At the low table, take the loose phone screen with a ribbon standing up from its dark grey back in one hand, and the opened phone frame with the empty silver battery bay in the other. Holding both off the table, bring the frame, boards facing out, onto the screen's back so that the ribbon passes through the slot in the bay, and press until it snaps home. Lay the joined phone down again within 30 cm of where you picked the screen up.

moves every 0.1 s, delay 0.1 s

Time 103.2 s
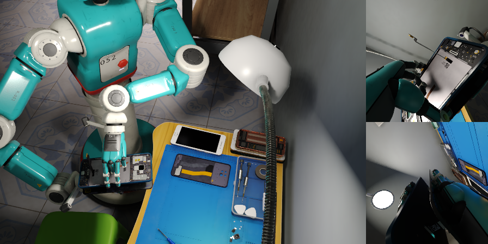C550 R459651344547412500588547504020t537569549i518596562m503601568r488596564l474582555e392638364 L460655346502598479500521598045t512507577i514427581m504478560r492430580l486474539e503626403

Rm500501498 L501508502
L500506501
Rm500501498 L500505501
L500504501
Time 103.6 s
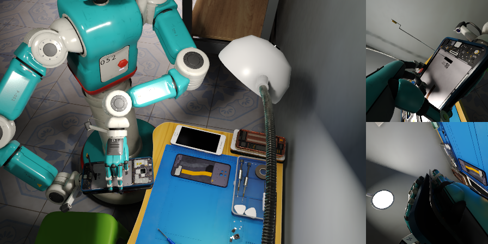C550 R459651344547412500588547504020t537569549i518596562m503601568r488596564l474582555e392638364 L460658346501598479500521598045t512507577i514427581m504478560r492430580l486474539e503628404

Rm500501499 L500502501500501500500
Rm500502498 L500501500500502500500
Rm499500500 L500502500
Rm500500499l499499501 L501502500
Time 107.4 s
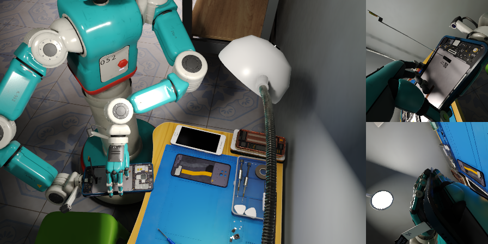C550 R459652344547412500588547503021t536569548i518597561m503604564r488598560l473583552e393638364 L460663345500598478501522598046t512507577i514427581m503475569r492431581l486474539e502631404

Rt500499502i500499502m500497504r500497503l499499500
Rt500499502 Lm500498504
Ri500498503r500496505l499498502
Ri500497503m499495506r500496506l499498503 L500506501
Rt500498503m499494507l499498504
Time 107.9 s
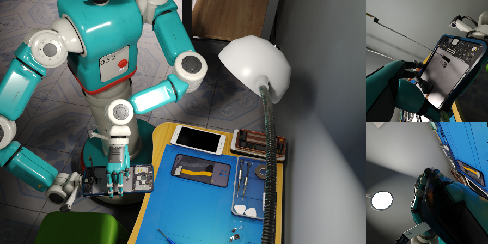C550 R459653344547412500588547503022t536569548i518597561m503604563r488598559l473583551e393638364 L460663345500597478501522597046t512507577i514427581m503475568r493431580l486474539e502631404

Ri500497503r500495507l499498504 L500508501
Ri500496504m500494507 L501510501
Rm500494507l499497504 L501512502
Ri500496504m500493508r500495506 L501513502e496511504
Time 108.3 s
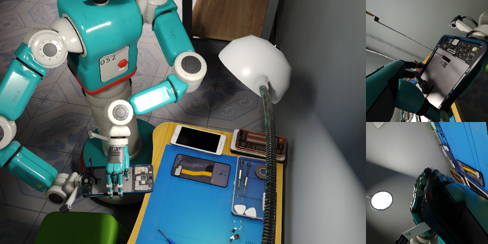C550 R458653344548412500588548503021t536569549i518596561m503604564r488598561l474583552e393638364 L460664345500597478501522597046t512507577i514427581m503475568r493431580l486474539e502631404

Rm500493508r500495506 L501512501501500500500e496511504
Ri500496505m500492509r500494507 Lm500499503r501505501
Rt500498503i500495506l498497504 Lm501500502
Rm500491510r501494508l498496505 Lr501504500
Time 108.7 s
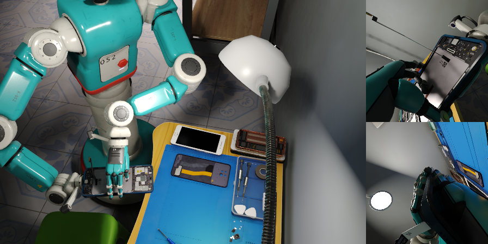C550 R458654344548412500588548503021t535569549i518596562m502603565r488598561l474583553e393639364 L460664345500597478502522597047t512508577i514427580m503475567r493431580l486474539e501633405

Rt501498503m500490510 L502510502m501501501
Rt502498503i501495506r501492509l498496505 L502507502m500502501r500503500
Ri501495506m501490510r501493508l498495505 L502504502m499503500
Ri501494506r502493508l499495505 L502503502
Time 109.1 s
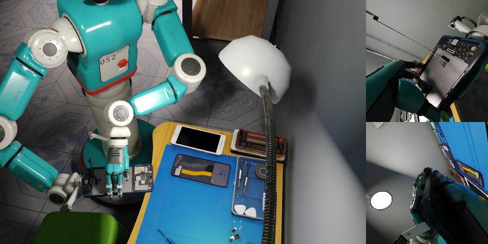C550 R459653344547412501588547503020t536569550i517595564m502601567r487596564l473582555e393638364 L460664345500598478502522598047t512508577i514427580m504475566r493431580l486474539e502632405

Rt502498502i501495505r502494506l499497503 L502502502
Rr502493506l499497503 L501500502
Rt503498501m502493507r502495505 L501499502
Rm502493506l500498502 L501498503m500499503
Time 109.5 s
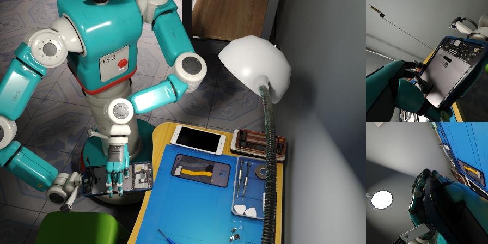C550 R459652344547412501588547503018t536568551i517592566m502599570r487593567l473579558e393638364 L460662345500598479502521598046t512507577i514428581m503475567r493431580l486474539e502632405

Rt502499500i501498502m502495504r503496503 L501497503m500499503
Rr503497502l500501500 Lm500499503
Rt500501498m503497502r503498501 Lr500504500
Rt499502498m502498502r503498500l500501499
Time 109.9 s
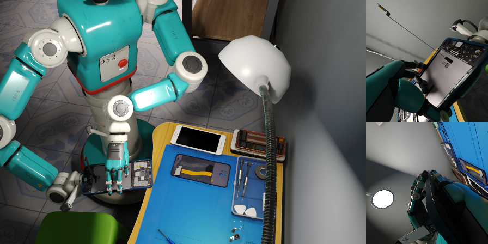C550 R459651344546411501589546504018t538567551i518591568m502597572r488591569l473578559e393638364 L460661345500598479502521598046t511507577i514428581m503475567r493430580l486474539e502631405

Rt500501498i501500500m502498502r503499499l500502498
Rt499501499m502499501r503500498l500501499
Ri501501500m502498502r502501498l500502498 Li501495497m500501501r499492497
Rt499501500i501501499m502498502r501501498 Li501496498m500502501r499491497
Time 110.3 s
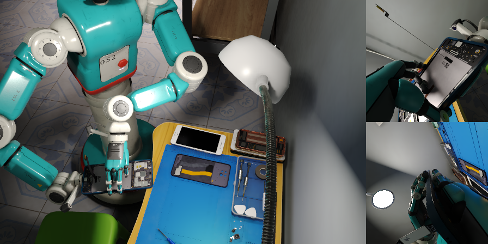C550 R459651344546411500589546504017t537568549i518592567m503598570r490592566l474580557e393638364 L460661345500598479502521598046t511507577i514427581m503475568r493430579l486474539e502631405

Rm502499501r500501499 Li502496498m500503500r498491496
Ri500501498m501499501r498502499 Li502495497m501504499r499491495
Ri500501499m501499501r498502499l499500499 Li501495497m501504499r499493496
Ri500501499m501500500 Li500495496m501504498
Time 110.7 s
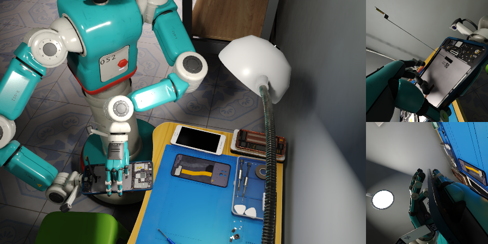C550 R459651344547412500588547504018t537569549i518594565m504600569r490595565l474581556e393638364 L460661345500598479502521598047t511506577i517421577m504477568r491418574l486474539e502631405

Ri499501499 Li500494496m500501500
Rl499500499 Li500494495m499497501r500499500
Rm499500500l499500499 Li500493495m499495501
hold
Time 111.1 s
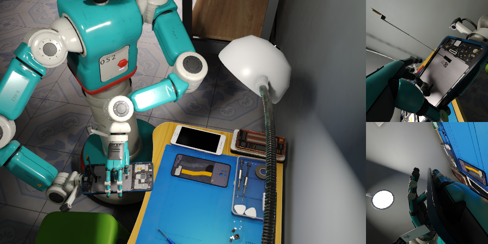C550 R459651344547412500588547503019t537569549i518595564m504600568r489595564l474581557e393638364 L460661345500598479501521598048t511505577i517415573m504479567r491415572l486474539e502631405

Rl499500498 Lm500495501
Rl499501498 Lm500498501
Rl499501497 Lm500501501
Rm499500500l499502496
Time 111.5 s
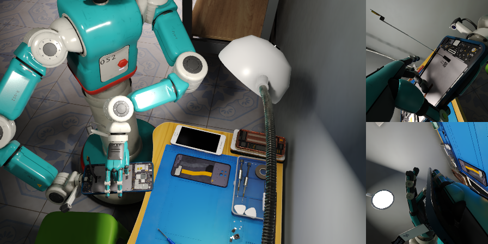C550 R459651344547412500588547503019t536569549i517595564m504601568r489595564l474580558e393638364 L460661345500598479501521598053t511505577i517410569m504473568r491414572l486474539e502631405

Rl499502496 L500500504m500504500
Rl499502495 L500500505501500500500m500505499
Rt500499501l499503495 L500500504504500501500m500505498
Rr500501500 L500499502507500502500
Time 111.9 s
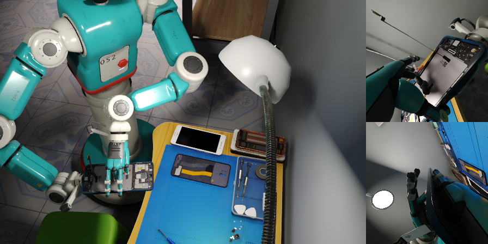C550 R459651344547412500588547503020t536569549i517595563m503601567r489596564l473582556e393638364 L460661346500598480501520598050t510504577i517410569m503478568r491414572l486474539e503631405

Rm499499501l500501498 L500499502509500503500m500500498
Rr500499501l501500500 L500499501508500503500m500496500
Rt502500500r500499501 Lm500496501
Rl500500499 Lm500497502
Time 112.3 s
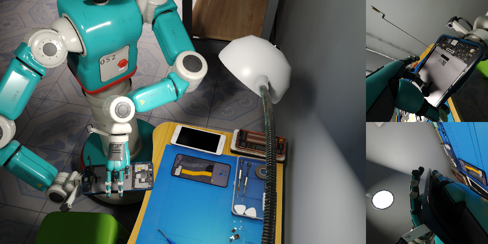C550 R459651344547412500588547504020t536568550i517595563m503601567r489596564l474582555e393638364 L460661347497599491501510600050t510504577i517410569m503478566r491414572l486474539e502630404

Lm500497504
Rt499501500 Lm500497505
Li499504503m500501496r500506504
Rl499500500 Li499503503m500502495r501509505
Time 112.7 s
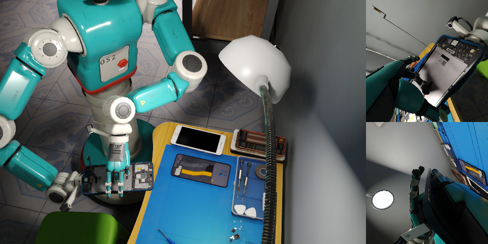C550 R459652344547412500588547503020t538568549i517595563m503601567r489596564l474581556e393638364 L460661347496600491501509600051t510504577i516410570m504476568r491415572l486474539e502630404

Rt498501500m500499501l500501499 Li499507505r501509505
Rt498501500 Li499508505r501510504
Rt500500499 Li499509505r500510503
Rt499500500 Li499507504r500510503
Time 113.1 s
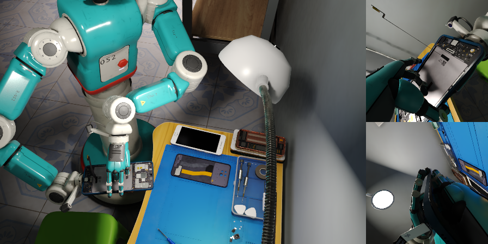C550 R459651344547412500588547504019t536569549i517595563m502601567r488596564l474582555e393638364 L460661347496600491501509600046t510504577i515419576m504478563r491424578l486474539e502630404

Rt501500500 Li499505503r500510503
Rt501500500m501499501 Li499504503r501510502
Li500505503
Rt501499500m502499502 Li500507503r502508502
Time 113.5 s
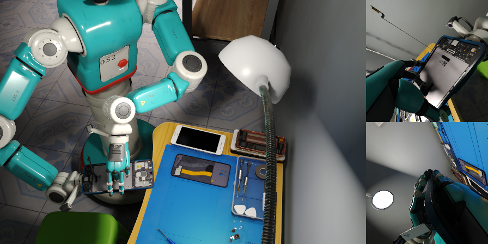C550 R459651344547412500588547504019t536569549i517595563m502601567r488596564l474582555e393638364 L460661347496600491501509600046t511506577i514422578m504478563r491428579l486474539e502630404

Rt502499500 Lt498497500
Li500505502
Rt501499500m501498503
Rm501499501 L500498502
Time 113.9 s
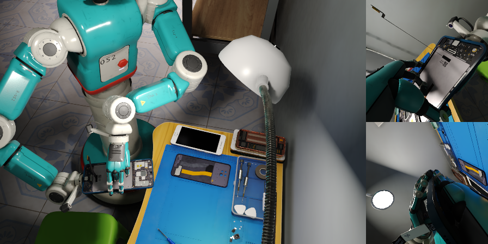C550 R459652344547412500588547504019t536569549i517595563m503601568r488596564l474582555e393638364 L460661347496600491501509600045t511506577i514424579m504478563r492429579l486474539e502630404

Rt502499501m500497503 L500494502r501507502e501493497
Rt504498501m500498502 L500489502e502487496
Rt500500501m500501498 L500483501t499496500i500503501e502484496
Rt499501500 L500483501r500506501e502487497
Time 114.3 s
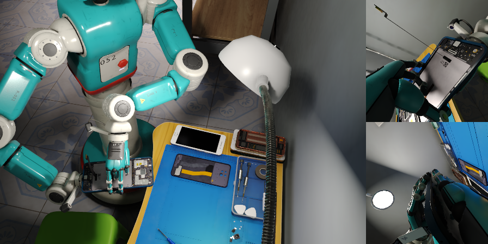C550 R459651344547411500588547503020t538568549i517595563m503599570r488596564l474582555e393638364 L460658347496600491501509600045t511506577i514425579m504478563r492429580l486474539e503626403

Rm499502497 L500490501
Lt498496501
Li500504502r501506501
L500499502
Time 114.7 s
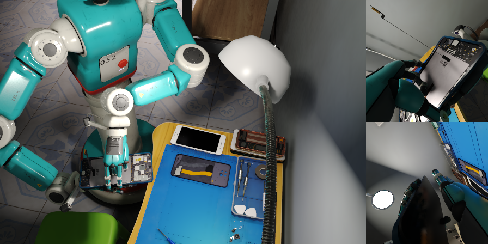C550 R459651344547412500588547503020t537568549i517595563m503601567r488596564l474582555e392638364 L460655347496600491501509600045t511506577i514424579m504478563r491429579l486474539e503624402

hold
hold
R496499500 L519500499501502500500
R491499497 L538502497502504500500
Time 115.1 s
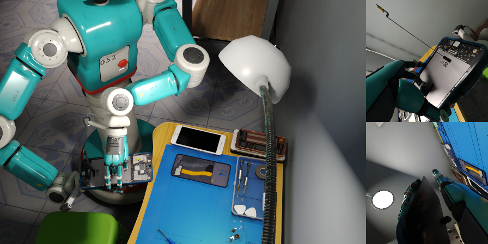C550 R459651344547411500588546504020t537568549i517595563m503601567r488596564l474582555e392637364 L461655347496600492501508600045t511506577i514424579m504478563r491429579l486474539e505624403

R485499494 L545503497502505500500t498496500
R479499492 L544504498502506500500
R475499491 L540509498502505500500
R474499490 L535515498502504500500i500503501
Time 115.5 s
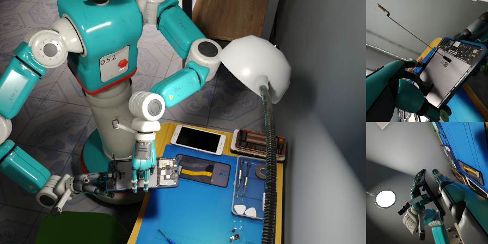C550 R453651341547412500588547503020t537568549i517595563m503601567r488596564l474582555e390636364 L477657345496600495508505600045t511506577i514424579m504478563r491429579l486474539e513624408

R476499490 L528524499501503500500
R480499492 L523531499501503500500
R485499495 L518535500501503500500i500504502
R490499497 L516535500
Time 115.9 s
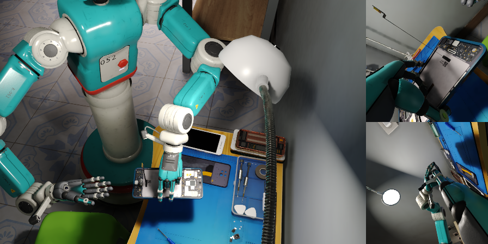C550 R443651337547412500588547504020t537568549i517595563m503601567r488596564l474582555e388634365 L490667344495600497513503599045t511506577i514424579m504478563r491428579l486474539e515628412

L512533501500501500500
R499499501 L508530501
L504525501500501499500r501507502
L502521501
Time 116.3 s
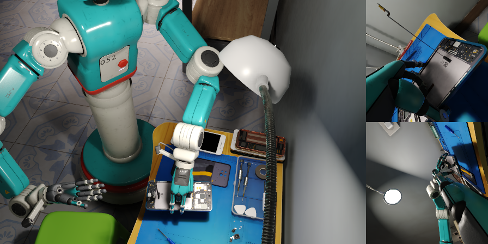C550 R440652336547412500588547504020t537568549i517595563m503601567r488596564l474582555e388634365 L496683344495600498515502599045t511506577i514424579m504478563r491428579l486474539e511635413

L501517502500500500500
L500513502
L499509502
L499506502
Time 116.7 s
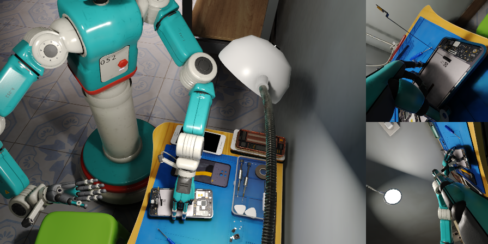C550 R440651336547412500588547504020t537568549i517595563m503601567r488596564l474582555e388634365 L496690343495600499516502599045t511506577i514424579m504478563r491428579l486474539e508638412

Lr501507501
Li501503501
hold
hold
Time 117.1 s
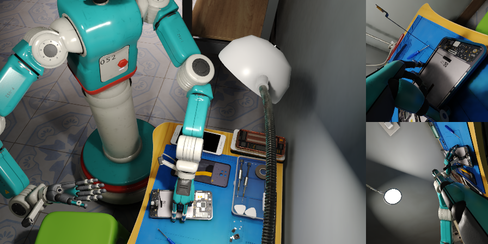C550 R440651336547412500588547504020t537568549i517595563m503601567r488596564l474582555e388634365 L496691343496600499516502599045t511506577i515424579m504478563r491429579l486474539e507638411

Lt500499500i501494496r499492497
Lt500499500i501495497r498491496
Lt500499500i502496497r497491496
Lt500500501i502495496r498491495
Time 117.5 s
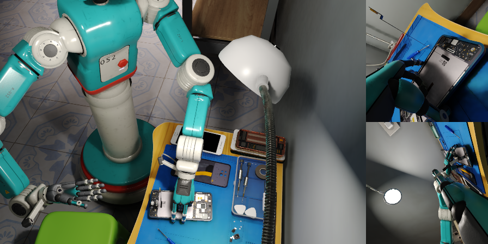C550 R440651336547412500588547504020t537568549i517595563m503601567r488596564l474582555e388634365 L496691343496600499516502599047t511506577i516419576m504478563r490421576l486474539e507638411

Lt500500501i501494495r499491494
Li500493494r500492494
Li500493494r500494496
Li500494495
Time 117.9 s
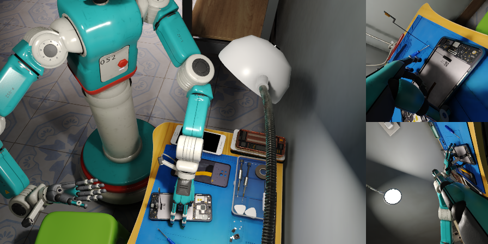C550 R440651336547412500588547504020t537568549i517595563m503601567r488596564l474582555e388634365 L496691343496600499516502599051t511506578i517413570m504478563r489411570l486474539e507638411

hold
hold
L499500503
L500499504
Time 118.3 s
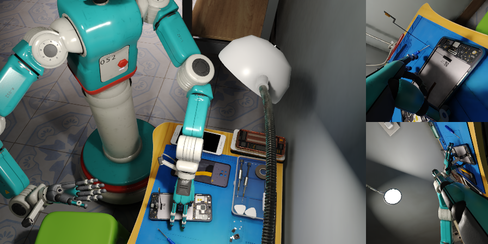C550 R440651336547412500588547504020t537568549i517595563m503601567r488596564l474582555e388634365 L496691343496600499516502599053t511506578i517408566m504478563r488408568l486474539e507638411

L500499506
L500499507t500501499
L499499507e504498502
L499499507
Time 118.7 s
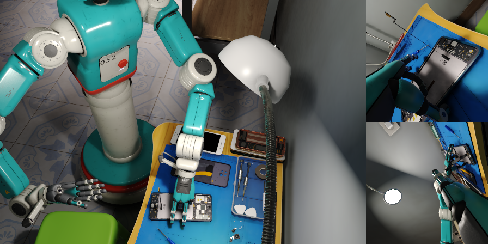C550 R440651336547412500588547503020t537568549i517595563m503601567r488596564l474582555e388634365 L496691345496600499516502599052t511505577i517408566m504478563r488408568l486474539e509638413

L500498506t500501500
L500499506
L500499505
Li500500501
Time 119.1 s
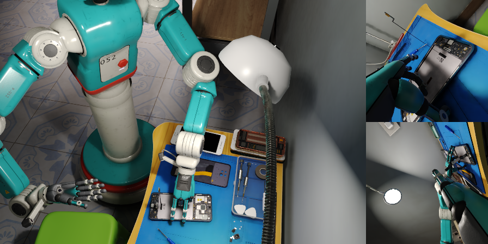C550 R440651336547412500588547504020t537568549i517595563m503601567r488596564l474582555e388634365 L496691347495600499516502599053t511506577i517408566m504478563r488408568l486474539e511638414

hold
hold
hold
L499498502i500499499
L498498502
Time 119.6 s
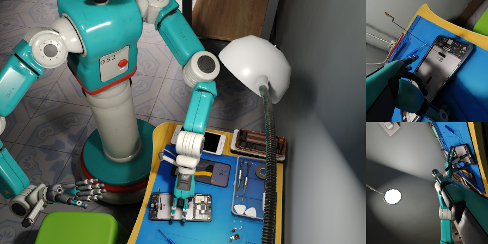C550 R440651336547412500588547504020t537568549i517595563m503601567r488596564l474582555e388634365 L496691347495600499516502599053t510506577i517408567m504478563r488408568l486474539e511638414

hold
Lr501500500
hold
hold
L500488503
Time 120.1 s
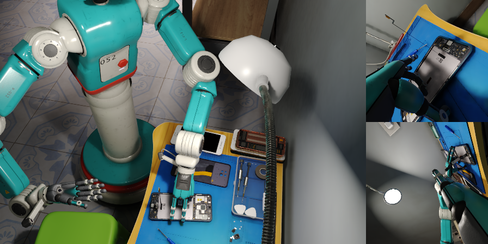C550 R440651336547412500588547504020t537568549i517595563m503601567r488596564l474582555e388634365 L496691347495600499516502599054t510506577i517407566m504478563r489408568l486474539e511638414

L501477504
L501470505
L500467507
L500464509
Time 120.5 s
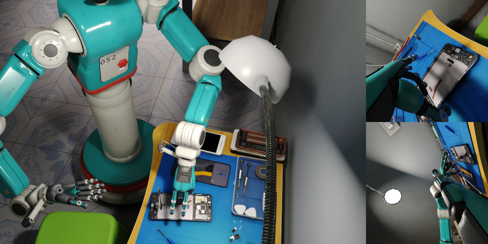C550 R440651336547412500588547504020t537568549i517595563m503601567r488596564l474582555e388634365 L496680348495600498516502599054t510506577i517407566m504478563r489408568l486474539e517633417

L500461510
L499459510e513480505
L499462510e511480504
L499477507
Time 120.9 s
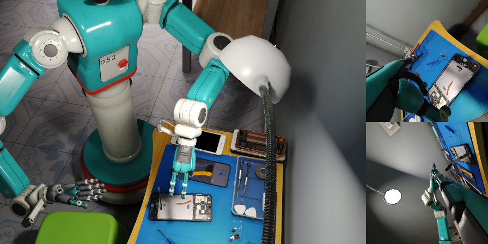C550 R440651336547412500588547504020t537568549i517595563m503601567r488596564l474582555e388634365 L496663352495600498516502599054t510506577i517407566m504478563r489408568l486474539e522626419

L500491504
L500498502
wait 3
L500500501
L500500500
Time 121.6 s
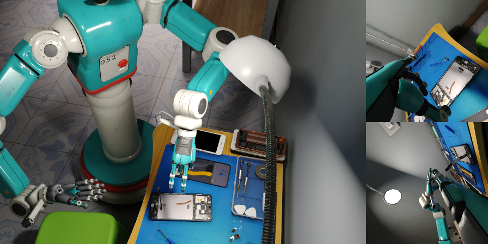C550 R440651336547412500588547504020t537568549i517595563m503601567r488596564l474582555e388634365 L496661352495600499516502599054t510506577i517407566m504478563r489408568l486474539e523625420

hold
hold
hold
hold
